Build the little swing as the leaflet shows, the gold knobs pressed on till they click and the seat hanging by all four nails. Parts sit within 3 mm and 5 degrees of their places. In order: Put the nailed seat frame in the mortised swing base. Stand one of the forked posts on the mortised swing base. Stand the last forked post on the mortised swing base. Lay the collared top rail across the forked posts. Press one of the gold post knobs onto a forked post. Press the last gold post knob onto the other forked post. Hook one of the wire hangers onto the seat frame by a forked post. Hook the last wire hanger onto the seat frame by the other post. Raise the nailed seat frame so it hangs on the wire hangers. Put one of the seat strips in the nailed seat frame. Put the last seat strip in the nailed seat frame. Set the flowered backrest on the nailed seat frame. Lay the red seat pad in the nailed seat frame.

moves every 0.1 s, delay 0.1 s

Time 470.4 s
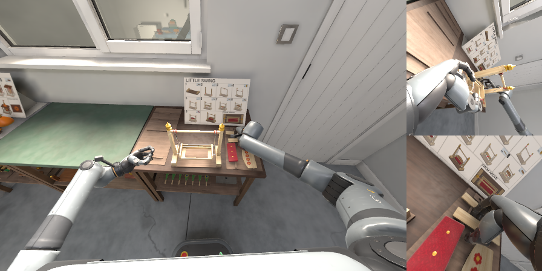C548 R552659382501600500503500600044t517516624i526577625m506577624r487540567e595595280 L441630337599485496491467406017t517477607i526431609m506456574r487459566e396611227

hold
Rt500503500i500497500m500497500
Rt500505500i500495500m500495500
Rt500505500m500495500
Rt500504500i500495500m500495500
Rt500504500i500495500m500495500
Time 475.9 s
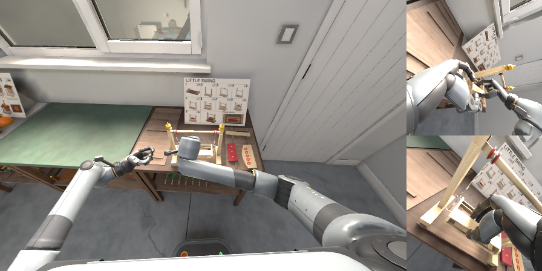C548 R485644350502600503503496600026t517525623i525567625m506567624r487542557e564608285 L441630337599485496491467406017t517477607i526431609m506456574r487459566e396611227

R502502500500500504500
R502501500500500503500
hold
R500500500
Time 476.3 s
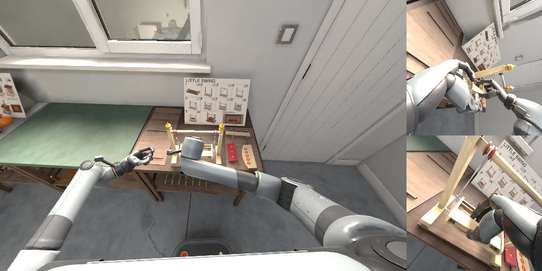C548 R485644350498600503503497600026t517525623i525567625m506567624r487542557e566608284 L441630337599485496491467406017t517477607i526431609m506456574r487459566e396611227

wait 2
Rt500506499i500497499m500497499
Rt500499500i500499500m500499500
Ri500501500m500501500
R501500500t500499500i500502500m500502500
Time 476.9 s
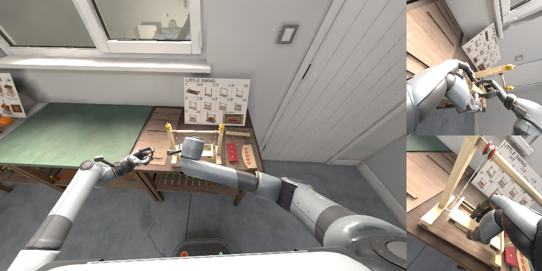C548 R485644350498600503503497600028t517523624i525568625m506568625r487542557e566608284 L441630337599485496491467406017t517477607i526431609m506456574r487459566e396611227

R503500499t500499500i500503500m500503500
R504500499500501500500t500498500i500503500m500503500
R505501499t500492500i501509500m500508500r500499504
R505501499499500499500t500491500i501510500m500509500r500498506
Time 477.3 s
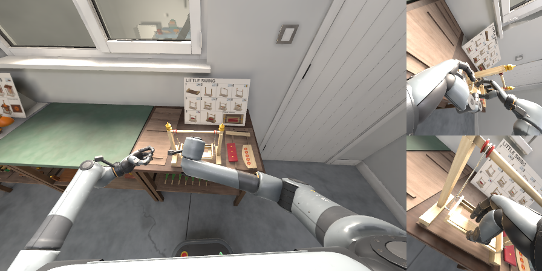C548 R487644350498600503504497600036t517520624i526573625m506573625r487542558e567609283 L441630337599485496491467406017t517477607i526431609m506456574r487459566e396611227

R505501499r500498506
R506500499500501499500t500497500r500499506
R506501499r500500504
R505501499m500501500e505498501
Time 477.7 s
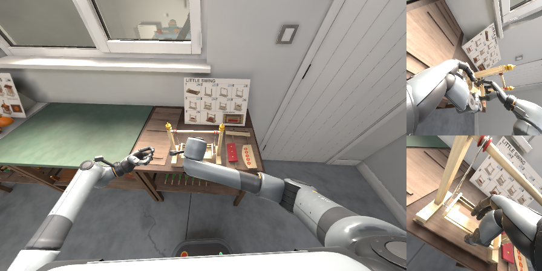C548 R489645349500600503505497600050t516513624i527580625m506579625r487540565e569609282 L441630337599485496491467406017t517477607i526431609m506456574r487459566e396611227

R504502499
R503503499r500500501
R502504499
R500504500
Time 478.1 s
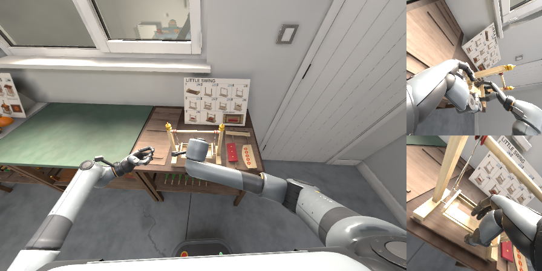C548 R490646349500600503505497600050t516513624i527580625m506580625r487540567e570608282 L441630337599485496491467406017t517477607i526431609m506456574r487459566e396611227

hold
R500501500
hold
hold
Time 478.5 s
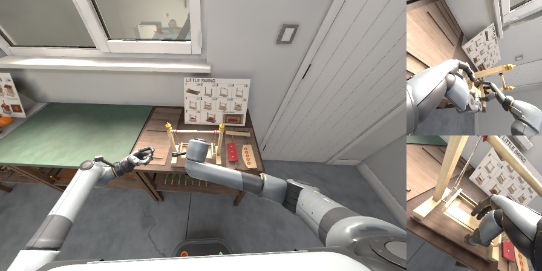C548 R490647349500600503505497600050t516513624i527580625m506580625r487540567e570608282 L441630337599485496491467406017t517477607i526431609m506456574r487459566e396611227

hold
hold
R500500500500500499500t500503500i500497500m500497500
Rt500505500i500495500m500495500
R500499500t500505500i500495500m500495500
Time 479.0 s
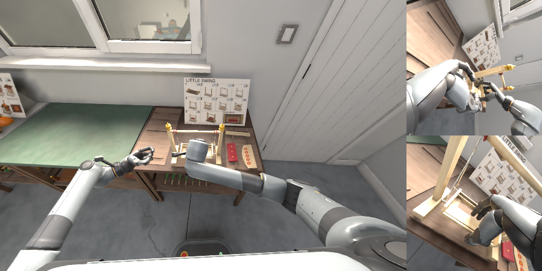C548 R490647349500600503505497600045t516516624i526578625m506578625r487540567e570608282 L441630337599485496491467406017t517477607i526431609m506456574r487459566e396611227

Rt500504500i500495500m500495500
Rt500501500i500498500m500499500
Rt501505499i500496499m500498499r500500499
Rt500501500i500499500m500499500r500501500
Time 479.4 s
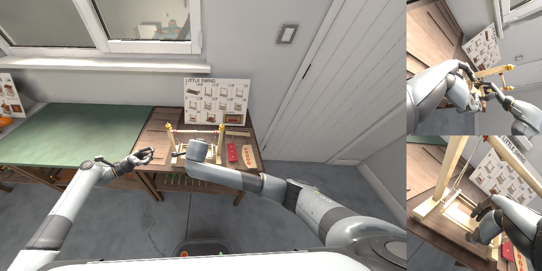C548 R490646349500600503505497600037t517520623i526573625m506574624r487540567e570608282 L441630337599485496491467406017t517477607i526431609m506456574r487459566e396611227

Rt500501500i500498500
Rt500505500i500497500m500497500r500500499
Rt500501500i500501500m500499500r500499500
Ri500501500
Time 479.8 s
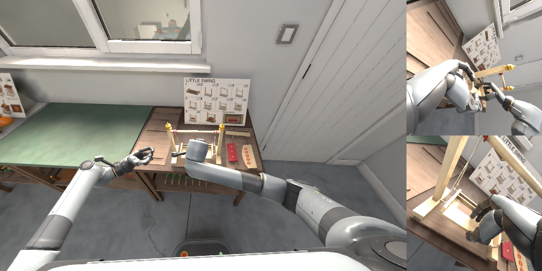C548 R490647349500600503505497600033t517522624i526572625m506572624r487540566e570608282 L441630337599485496491467406017t517477607i526431609m506456574r487459566e396611227

Rt500497500i500503500m500503500r500500501
Rt500493500i501506500m500506500
Rt500494500
hold
Rt500499500i500501500
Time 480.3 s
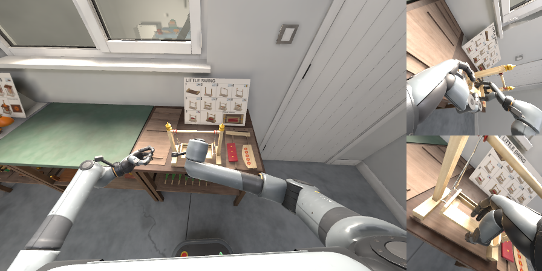C548 R490647349500600503505497600045t517516623i526578625m506577624r487540567e570608282 L441630337599485496491467406017t517477607i526431609m506456574r487459566e396611227

R500498499502500500500
R500495498505500500500
R500493498508500500500
R500491498510500500500
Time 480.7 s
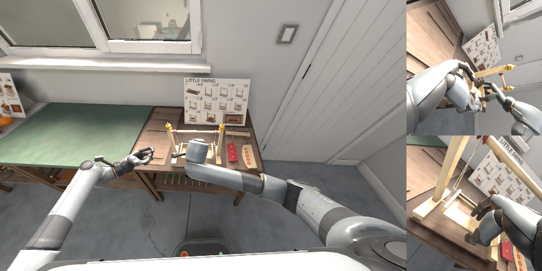C548 R490645348501600508505492600046t517515623i526578625m506578624r487540567e571609281 L441630337599485496491467406017t517477607i526431609m506456574r487459566e396611227

R500491498513500500500
R500491499515500500500
R500492499516500499500
R501493499516500499500
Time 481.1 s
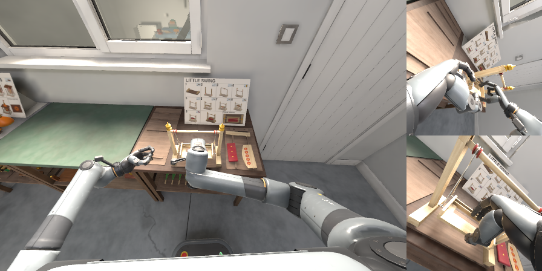C548 R490641349501596528504472596046t517515623i526578625m506578624r487540567e573609279 L441630337599485496491467406017t517477607i526431609m506456574r487459566e396611227

R502492494514500500500e508499497
R503491487512500500500
R506490478506500500500
R509491470499500500500
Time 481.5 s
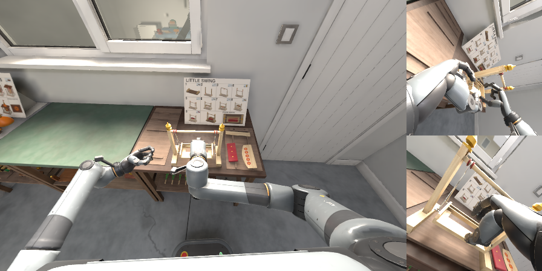C548 R491637345502589546504454589046t517515623i526578625m506578624r487540567e577610277 L441630337599485496491467406017t517477607i526431609m506456574r487459566e396611227

R516498468494500500500
R525507470491501500500e524499482
R537518476490501500500e534493479
R547526483490501500500e542487474
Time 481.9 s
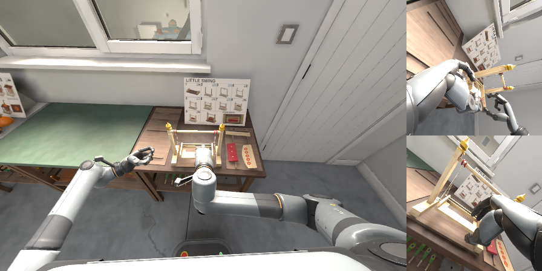C548 R500638332501593538505462592046t517515623i526578625m506578624r487540567e588609268 L441630337599485496491467406017t517477607i526431609m506456574r487459566e396611227

R553526493490501501500e544479474
R556520504491502501500e543471480
R552504520492502500500e535467492
R545488533492501500500e527465503
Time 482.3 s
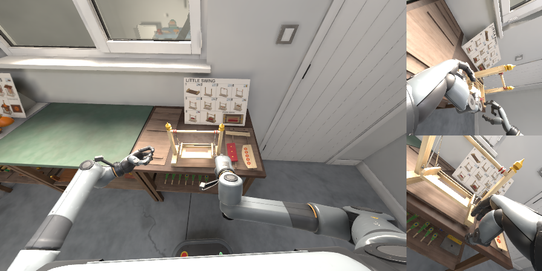C548 R523647330501597524507476597046t517515623i526578625m506578624r487540567e605598260 L441630337599485496491467406017t517477607i526431609m506456574r487459566e396611227

R533475544493500500500e516468515
R522468549495501500500e506474523
R514466551496501500500
R510466553496500500500
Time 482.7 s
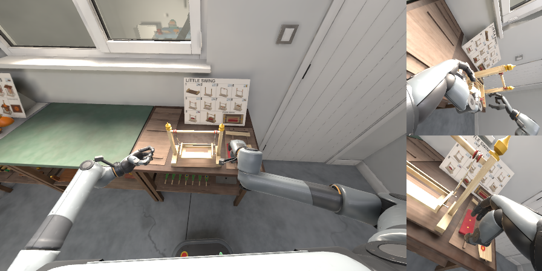C548 R536636348501599515508485599046t517515623i526578625m506578624r487540567e609586268 L441630337599485496491467406017t517477607i526431609m506456574r487459566e396611227

R506470554496500500500
R503474557497501500500
R501482559497501500500e476491536
R500492560497500500500e471492537
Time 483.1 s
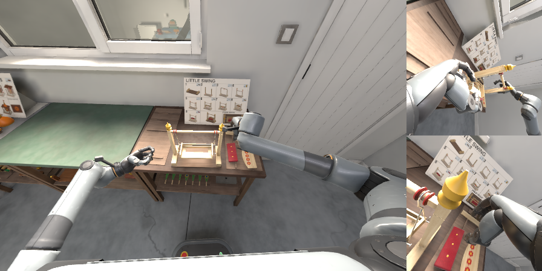C548 R539624373500600509509491599046t517515623i526578625m506578624r487540567e602581283 L441630337599485496491467406017t517477607i526431609m506456574r487459566e396611227

R499512555497500500500e467499532
R498531548497501500500
R498544533497501500500
R499550519498500500500
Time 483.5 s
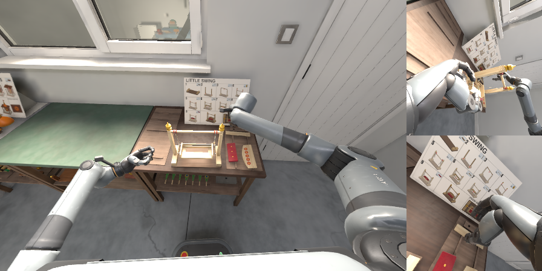C548 R539631395499600503509497600046t517516623i526578625m506578624r487540567e587582295 L441630337599485496491467406017t517477607i526431609m506456574r487459566e396611227

R500546509499500500500
R500536503
R500527500500501499500
R500519499
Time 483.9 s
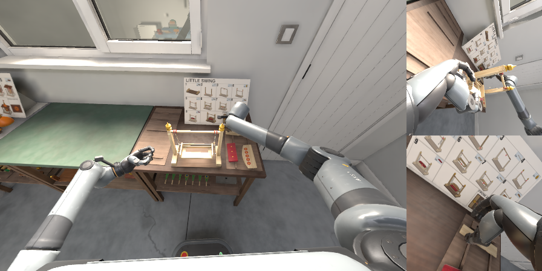C548 R539648399499600500509500600046t517515623i526578625m506578624r487540567e580588296 L441630337599485496491467406017t517477607i526431609m506456574r487459566e396611227

R500510499
R500504499
hold
hold
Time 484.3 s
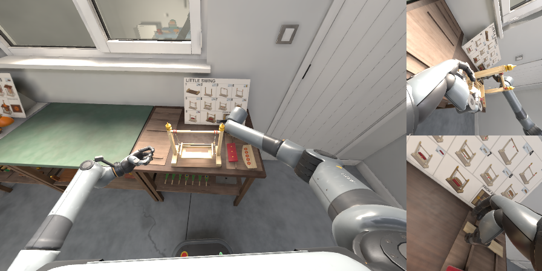C548 R539652399500600500510500600046t517515623i526578625m506578624r487540567e579589296 L441630337599485496491467406017t517477607i526431609m506456574r487459566e396611227

hold
R500506500500499500500t500502500i500499500m500499500
R499512500t500506500i500497500m500497500r500500498
R499515499t500501500i500499500m500499500r500500499
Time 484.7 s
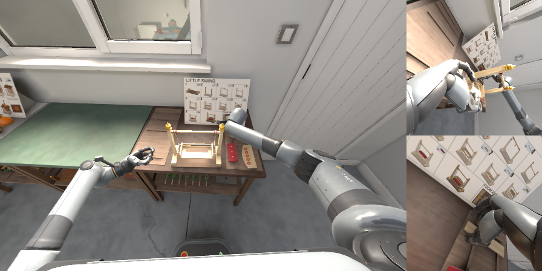C548 R538655399500600500509500600043t517518624i526577625m506577624r487540567e578590296 L441630337599485496491467406017t517477607i526431609m506456574r487459566e396611227

R500513499t500505500i500497500m500498500
R499509494t500499500i500499500m500499500r500500501e503501498
R499504489
R500501487
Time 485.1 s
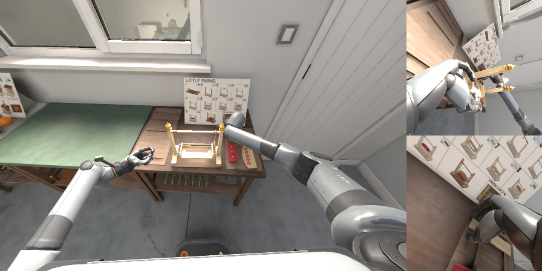C548 R538659396500600500509500600040t517519624i526575625m506575624r487540567e579591294 L441630337599485496491467406017t517477607i526431609m506456574r487459566e396611227

R500500487
R501497490
R502494494
R504491498
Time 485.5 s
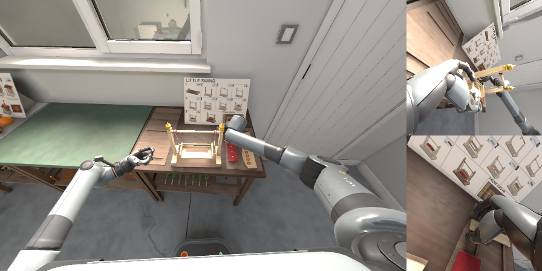C548 R538658392500600500509500600041t517518624i526575625m506575624r487540567e583591292 L441630337599485496491467406017t517477607i526431609m506456574r487459566e396611227

R506490502
R510491504
R511494504
R512495504
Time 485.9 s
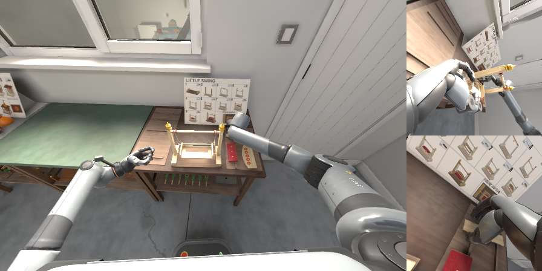C548 R542654393500600500509500600041t517518624i526575625m506575624r487540567e585590292 L441630337599485496491467406017t517477607i526431609m506456574r487459566e396611227

R513496504
R513496504
R511496504
R507498503
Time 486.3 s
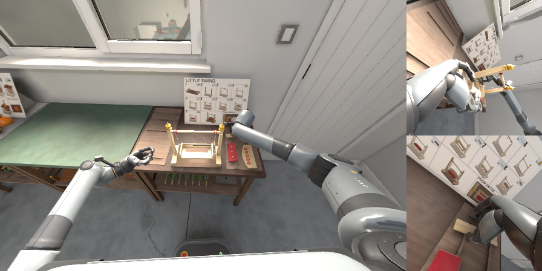C548 R547652395500600500509500600041t517518624i526575625m506575624r487540567e587588292 L441630337599485496491467406017t517477607i526431609m506456574r487459566e396611227

hold
hold
hold
R507501498500496500500t500498500i500502500m500502500
R513502496500492500500
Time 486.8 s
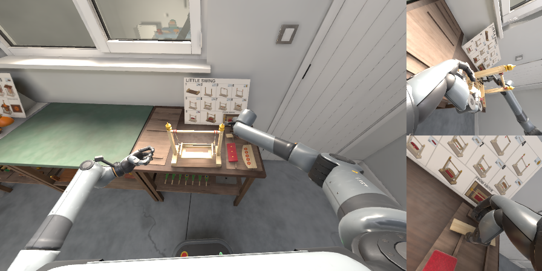C548 R548652395500600500508500600041t517518624i526575625m506575624r487540567e588588291 L441630337599485496491467406017t517477607i526431609m506456574r487459566e396611227

R516502496499490501500t500499500
R515502496499491501500
R512505497500492500500
R509509498500494500500
